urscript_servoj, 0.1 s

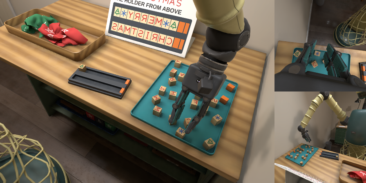R joints 133 8 -11 98 -13 -59 -22, 664 -416 103, -43 -14 -89, -31 95 0, 35. Torso joints 613. Base. Camera 395 -594 523, 38 57 -73, 84 -54 1
servoj([2.3182, 0.1402, -0.1863, 1.7058, -0.2259, -1.0210, -0.3891])
rq_move(175)
set_torso([0.613])
set_base([0.000, 0.000, 0.0000])

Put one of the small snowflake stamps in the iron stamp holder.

servoj([2.2899, 0.1328, -0.1862, 1.6833, -0.2270, -1.0470, -0.3857])
set_base([0.000, 0.000, 0.0006])
